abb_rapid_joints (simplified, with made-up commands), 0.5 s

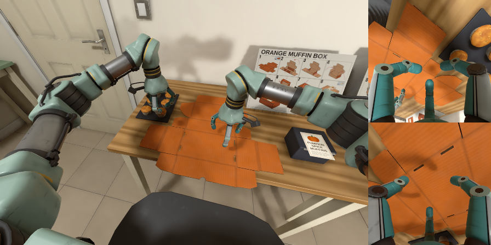R joints 89 16 -90 81 -126 108 90, 547 -44 59, 0 0 -100, -51 86 0, 95, tips 0 -55 147, 48 27 147, -48 27 147. L joints 83 37 -67 80 -140 130 62, 570 235 116, -3 -12 -99, 40 91 -12, 38, tips 0 31 135, 21 -13 131, -21 -13 131. Torso joints 283. Base. Head 14 44. Camera 107 21 522, 70 17 -70, 24 -97 0
T_ROB_R: MoveAbsJ [89.2,15.7,-90.3,81.5,-125.6,108.2,90.5], v10, fine, tool0;
T_ROB_R: g_MoveTo 94.6;
T_ROB_R: Set_thumb [0.0,-55.5,146.9];
T_ROB_R: Set_index [47.9,27.5,146.7];
T_ROB_R: Set_middle [-47.9,27.5,146.7];
T_ROB_L: MoveAbsJ [82.6,36.8,-67.2,79.9,-140.3,130.0,61.6], v10, fine, tool0;
T_ROB_L: g_MoveTo 38.0;
T_ROB_L: Set_thumb [0.0,31.4,135.5];
T_ROB_L: Set_index [21.4,-12.5,131.3];
T_ROB_L: Set_middle [-21.4,-12.5,131.3];
Set_torso [282.7];
Set_base [0.0,0.0,0.0];
Set_head [14.0,43.9];

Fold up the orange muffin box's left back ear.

T_ROB_R: MoveAbsJ [89.1,15.6,-90.3,81.5,-125.6,108.1,90.5], v10, fine, tool0;
T_ROB_R: g_MoveTo 95.0;
T_ROB_R: Set_thumb [0.0,-55.8,146.9];
T_ROB_R: Set_index [48.4,27.7,147.2];
T_ROB_R: Set_middle [-48.4,27.7,147.2];
T_ROB_L: MoveAbsJ [72.5,30.1,-59.9,76.4,-145.3,118.7,111.9], v200, fine, tool0;
T_ROB_L: g_MoveTo 40.3;
T_ROB_L: Set_thumb [0.0,28.3,133.2];
T_ROB_L: Set_index [24.3,-13.8,133.2];
T_ROB_L: Set_middle [-24.4,-13.8,133.2];
Set_base [-0.1,-0.1,0.0];
